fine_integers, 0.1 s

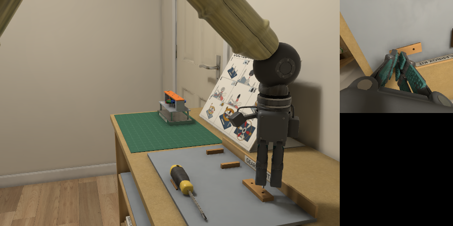R 475 -753 55, 1 0 -100, 97 26 1, 8. Base. Camera -169 -917 360, 82 52 -25, 53 -85 -1
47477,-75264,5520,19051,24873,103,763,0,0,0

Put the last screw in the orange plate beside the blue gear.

47504,-75314,6595,19060,24882,100,0,11,1,0
